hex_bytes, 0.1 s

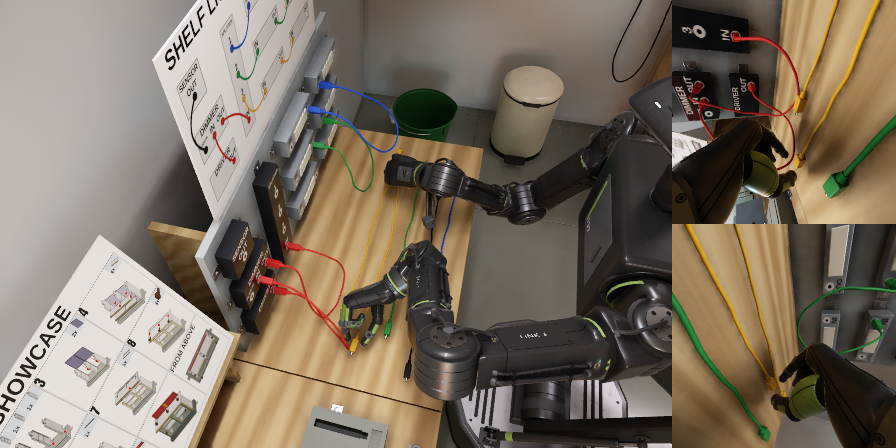R 119 1034 918, 17 71 69, -97 1 23, 10, tips 15 29 125, 15 64 126, 6 44 74, -10 40 66, -22 39 60. L -10 1033 474, -23 70 -68, 95 1 -31, 10, tips 15 -29 124, 15 -64 125, 6 -44 75, -10 -40 66, -22 -39 59. Base. Camera 1066, -4 80 60, 100 5 0

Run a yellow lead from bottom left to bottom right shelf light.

8198228237E18077D6E5580080080080080080080080080080080080080080080081E7EF82980F80D817E4F800800800800800800800800800800800800800800800800800800
